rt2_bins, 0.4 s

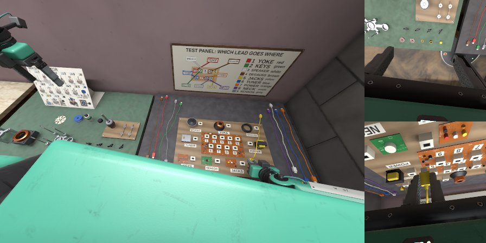R 352 -308 115, 64 6 -77, -9 100 0, 17. L 377 582 467, 0 0 -100, 0 -100 0, 110. Base. Camera 121 15 762, 52 11 -85, 20 -98 0

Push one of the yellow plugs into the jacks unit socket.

0 126 136 105 129 108 128 255 128 128 128 128 128 128 0 128 128 128
